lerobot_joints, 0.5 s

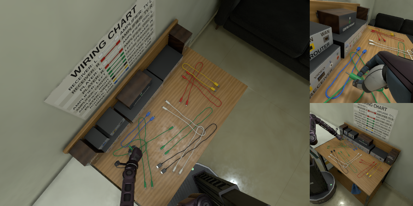R joints 113 2 127 118 -1 8 -45, 281 -518 97, 22 -45 -87, -90 -44 0, 2, tips 14 29 105, 13 49 105, 6 38 54, -9 36 48, -18 35 43. Torso joints 567. Base. Camera 157 -451 1240, -9 -23 -97, -92 39 0
{"j1.pos": 113.2, "j2.pos": 2.0, "j3.pos": 127.5, "j4.pos": 117.8, "j5.pos": -0.7, "j6.pos": 8.1, "j7.pos": -44.6, "grip.pos": 3, "thumb_x.pos": 13.8, "thumb_y.pos": 28.7, "thumb_z.pos": 104.7, "index_x.pos": 13.2, "index_y.pos": 49.2, "index_z.pos": 105.4, "middle_x.pos": 5.6, "middle_y.pos": 38.0, "middle_z.pos": 54.2, "ring_x.pos": -8.7, "ring_y.pos": 35.8, "ring_z.pos": 47.6, "little_x.pos": -18.2, "little_y.pos": 34.8, "little_z.pos": 43.2, "t1.pos": 567.1, "forward.pos": 0.0, "left.pos": 0.0, "turn_left.pos": 0.0}

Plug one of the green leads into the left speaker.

{"j1.pos": 112.7, "j2.pos": -0.4, "j3.pos": 128.8, "j4.pos": 120.8, "j5.pos": -7.2, "j6.pos": -8.8, "j7.pos": -50.4, "grip.pos": 0, "thumb_x.pos": 15.1, "thumb_y.pos": 35.7, "thumb_z.pos": 102.6, "index_x.pos": 14.2, "index_y.pos": 40.9, "index_z.pos": 102.3, "middle_x.pos": 5.6, "middle_y.pos": 38.0, "middle_z.pos": 54.3, "ring_x.pos": -8.8, "ring_y.pos": 35.9, "ring_z.pos": 47.3, "little_x.pos": -17.9, "little_y.pos": 34.8, "little_z.pos": 43.3, "t1.pos": 567.1, "forward.pos": 0.0, "left.pos": 0.1, "turn_left.pos": 0.0}
